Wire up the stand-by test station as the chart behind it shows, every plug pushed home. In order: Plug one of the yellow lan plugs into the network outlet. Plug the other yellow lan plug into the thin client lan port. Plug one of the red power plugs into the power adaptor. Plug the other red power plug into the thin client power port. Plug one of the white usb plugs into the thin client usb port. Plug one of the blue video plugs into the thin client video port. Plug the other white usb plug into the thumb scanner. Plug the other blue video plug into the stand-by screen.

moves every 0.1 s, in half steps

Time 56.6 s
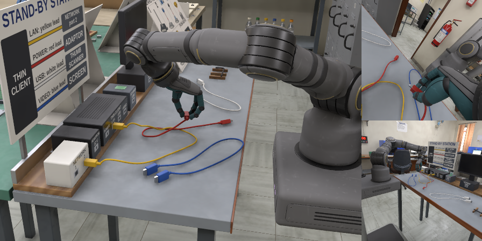C525 R504611498499598517600499510007t513528604i518548605m503549605e536553435

R455502453499448498500
R458502456499446498500
R459502457500446500500
R462504461500448500500
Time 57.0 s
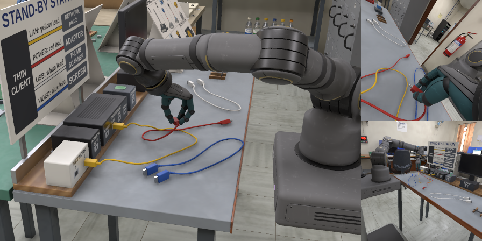C525 R497611491495599516593498538007t513528604i518548605m503549605e541552430

R465504462498448501500
R465506464498448501500
R468506465500448500500
R469508467500448500500t502510497i499492497
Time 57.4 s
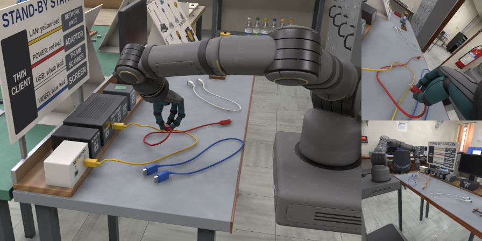C525 R491612485491599514579498562007t513528604i518548605m503549605e545551427

R469508469500448500500
R470510470500448500500
R471512472500446500500e529498481
R472516476500446500500e527498482
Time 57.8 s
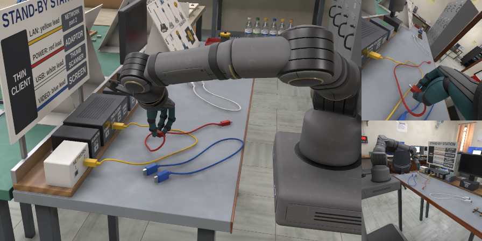C525 R487614480488599511558498581007t513528604i517548605m503549605e550550423

R471518479498446501500
R472520482497448499500
R471524485500450500500
R471530489500456500500
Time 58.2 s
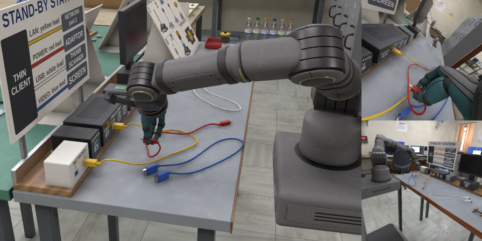C525 R482617477486599507534498594007t513528604i517548605m503548605e553550422

R470534494500464500500
R478528497500476500500
hold
hold
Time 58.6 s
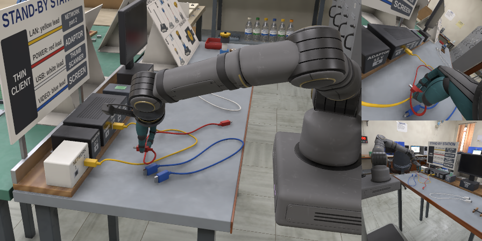C525 R479622476485599505521498598007t513528604i517548605m503548605e553550421

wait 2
R501500502
hold
R487502505
R464506511
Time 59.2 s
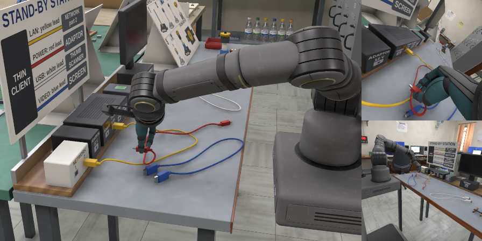C525 R478622476485599505521498598007t513528604i517548605m503548605e552550421

R438510516500498500500
R418512521
R416512522502496499500t501510497
R422510520t501512496i500491496m501496498
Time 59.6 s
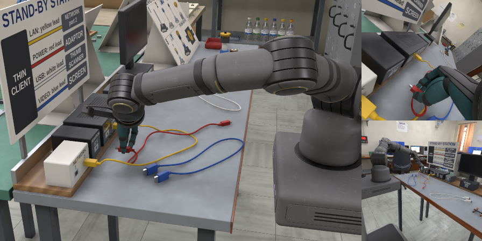C525 R466624479485599506520497598007t513528604i517548605m503548605e544555426

R438508516t501514496i500489496m501495498
R450506514t501515495
R465502510t502516495i499489496m500494498
R479500508
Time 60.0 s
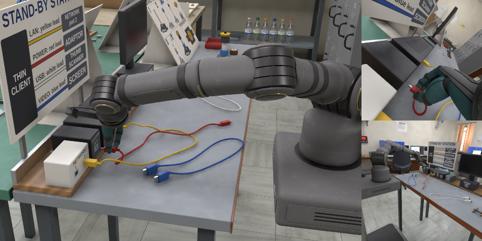C525 R459625480485599506519497598007t512528604i518547605m504548605e537560430

Rt502510497i499493497m500496498
hold
hold
hold
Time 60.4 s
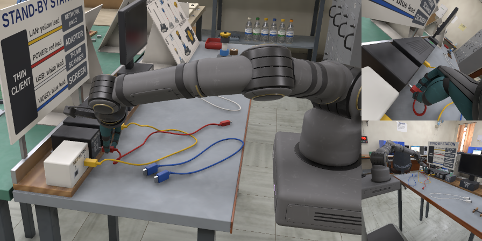C525 R458625481485599506519497598007t513528604i518548605m504548605e536560431

hold
hold
R499498503
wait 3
R497500503
R495500504501498502500
R492500503
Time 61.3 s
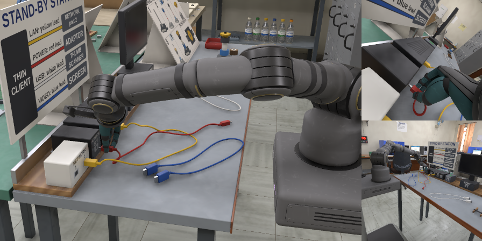C525 R458625481485599506519497598007t513528604i518548605m504548605e536561431

R491500503
R491498503
R491500503
R492500503498500501500
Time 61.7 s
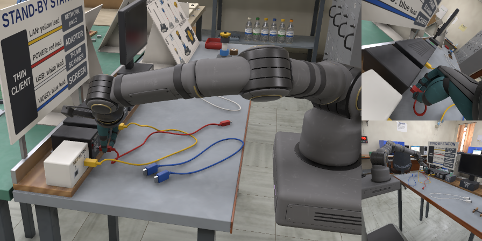C525 R456625481484599506518497598007t513528604i518548605m504548605e535561432

R492500503t502512496i499492497
Rt503514495i499491496
Rt503516495i499490496m500495498
Rt504516494i499489496
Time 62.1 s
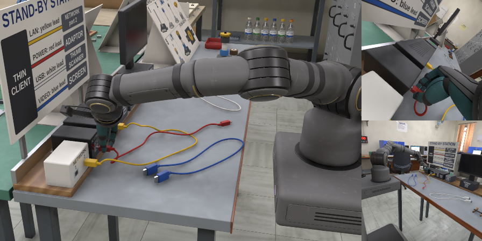C525 R456625481484599506518497598007t512528604i518548605m504548605e535561432

hold
Rt504519493i499487495m500493497
Rt505522491i499485493m500492497
R494500500t505523490m500492496
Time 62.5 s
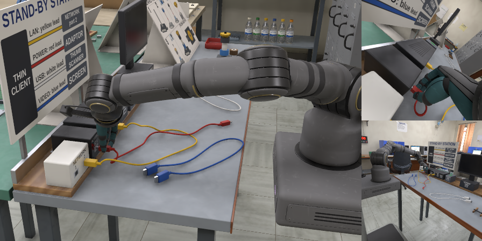C525 R456625481484599505518497598006t512528604i516547605m503548605e535561432

R492500501t505524490i500484493m500491497
R489500500
R487500500
R485500501
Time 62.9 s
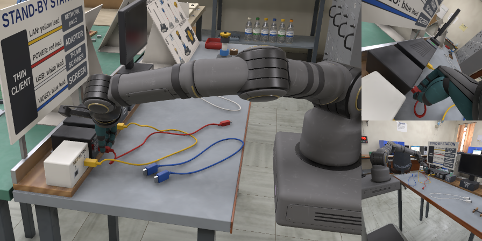C525 R455624481484599505518497598006t512528604i514547605m502546605e534562433

R484500504
R482500504
R480502503
R480502503
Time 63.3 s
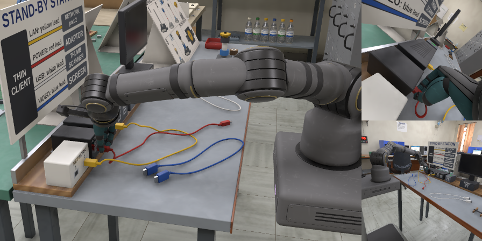C525 R454624481485599505519497598006t510528604i513547605m502547605e533562434

hold
R482502502t505525489
hold
hold
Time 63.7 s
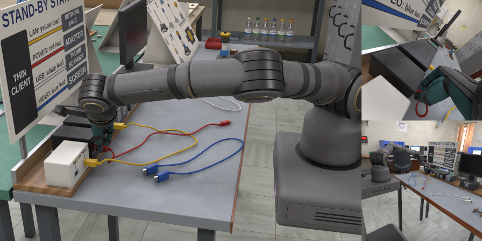C525 R453624481485599506519497598006t509529604i513548605m502548606e532563435

hold
R497502503
R504500505t507523490m502491494
R508500504
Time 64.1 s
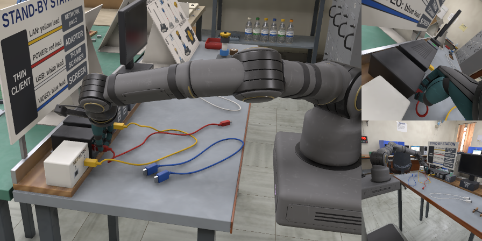C525 R453624481484599505518497598006t509529604i513548605m503548606e533563434

hold
R505500502
Rt505521492i503486494m500492497
Rt504518493i503488495m500494497
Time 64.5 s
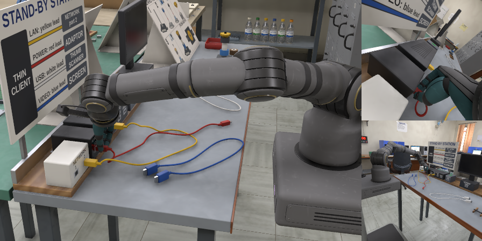C525 R454625481484599505518498598006t511529604i515548605m504548605e533562433

Rt504520492i502486494m500493497
Rt503517494i500488495m500494497
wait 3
R499500503t501509497i500494498m500497499
R497500503t500501500i501500500m500499500
Rt500499500i500501500m500501500
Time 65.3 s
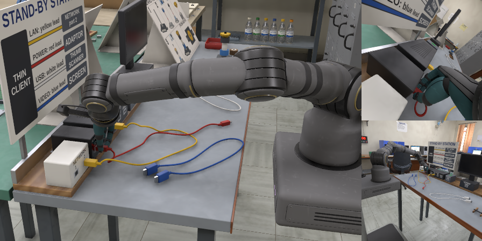C525 R454624481484599505518498598009t511527604i518548605m504548605e533562434

R499496503t500499500i500502500m500502500
R508482504t501498500i499502500m500503500
R519466506500502500500t501498500i500503500m500503500
R531456510500514500500t501494500i500507500m500507500
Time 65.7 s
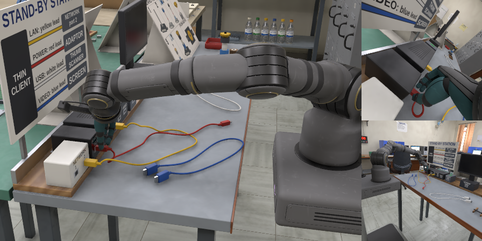C525 R455622482484599505519498598014t512524605i517551605m504552605e534561433

R540458515500528500500t501496500
R544464520500540500500t500498500
R545472524500546500500
R544480528500550500500
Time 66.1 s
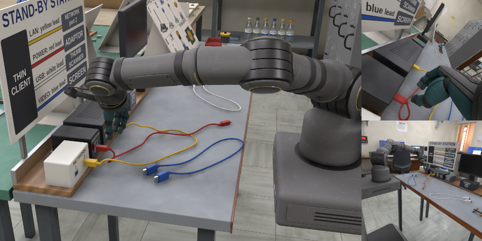C525 R462616485485598508538498593023t512521605i517557605m504557605e536558433

R544484533500552500500m499500500
R547488534500554500500
R547490536500554500500e487510516
R550492537500552500500
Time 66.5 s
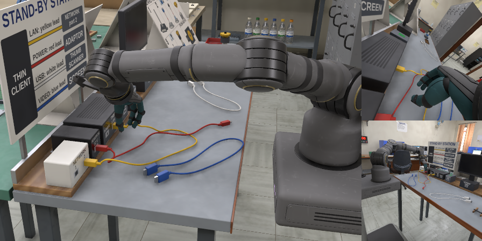C525 R469614490487598512562498578023t512521605i517557605m503557605e534558435

R550494539500552500500i501500500
R554494542500552500500
R556494543500554500500
R559496545500554500500
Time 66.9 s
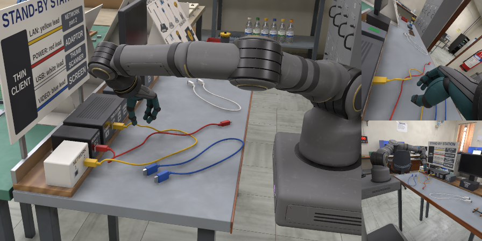C525 R477613496491598516582498558023t512521605i518557605m503557605e532559438

R561498546500554500500
R564498547500552500500
R565498551500552500500
R567498550500552500500
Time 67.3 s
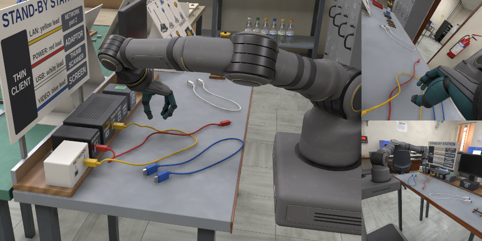C525 R487613504495598518595499532023t512521605i518557605m503557605e531558441

R566500553500552500500
R565500551500552500500
R563502549500552500500
R561502546500554500500
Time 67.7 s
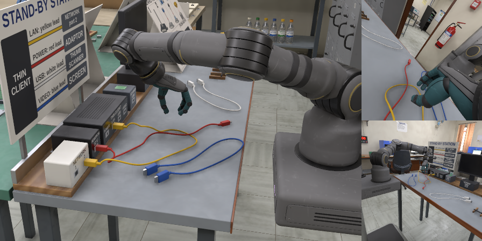C525 R497613511500598518600499505023t512521605i518557605m503557605e529557446

R559502545500554500500
R556504543500554500500
R554504542500552500500
R551506541500552500500e483510542
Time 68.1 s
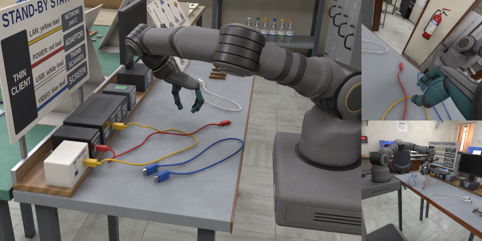C525 R506614518505598518597499476023t512521605i518557605m503557605e526557452

R550506537500552500500
R547508536500552500500
R545508535500552500500
R542510534500552500500
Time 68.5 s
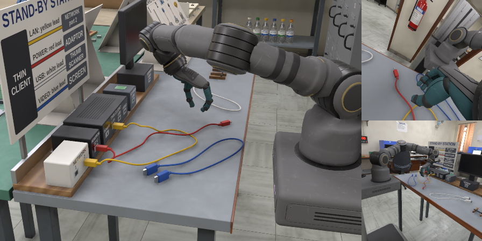C525 R513615523510598515587499450023t512521605i518557605m503557605e524558459

R540512532499552503500
R539516531499552503500
R536518529501552502500
R535522526500552500500
